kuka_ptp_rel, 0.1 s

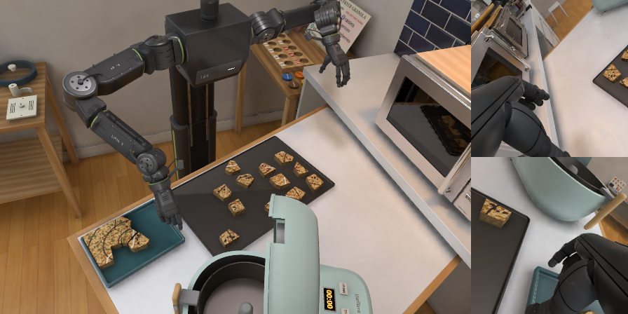R joints 98 75 -121 104 57 -36 60, 524 -379 66, 2 13 -99, 99 -16 0, 37, tips 13 6 104, 13 73 105, 5 37 62, -8 33 55, -18 33 50. L joints 154 86 -129 136 83 -80 51, 401 299 297, 0 -1 -100, -100 0 0, 81, tips 13 10 103, 18 -89 104, 3 -90 105, -11 -90 102, -24 -88 86. Torso joints 900. Base. Camera 1141 -608 991, -58 40 -71, 53 85 5

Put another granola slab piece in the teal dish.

R: PTP_REL {A1 -0.46, A2 -1.91, A3 0.35, A4 -1.38, A5 9.48, A6 1.47, A7 -14.33}
R: GRIP(37.0)
